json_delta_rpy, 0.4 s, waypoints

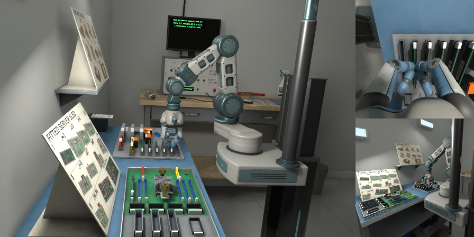R 367 -116 47, 1 0 -100, 70 -71 0, 9, tips 0 -13 156, 14 0 157, 0 14 157, -14 0 156. Base. Camera 513 1277 486, -12 -97 -22, -99 11 7

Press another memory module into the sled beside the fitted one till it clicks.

{"arm": {"position": {"x": 0.0, "y": 0.0, "z": 30.0}, "rotation": {"roll": -0.5, "pitch": 0.2, "yaw": 0.0}, "grip": 0.00, "thumb": {"thumb_x": 0.0, "thumb_y": 11.2, "thumb_z": -5.9}, "index": {"index_x": -18.2, "index_y": 0.0, "index_z": -10.5}, "middle": {"middle_x": 0.0, "middle_y": -17.9, "middle_z": -9.9}, "ring": {"ring_x": 16.9, "ring_y": 0.0, "ring_z": -9.9}}, "base": {"forward": 0.2, "left": 0.0, "turn_left": 0.0}}
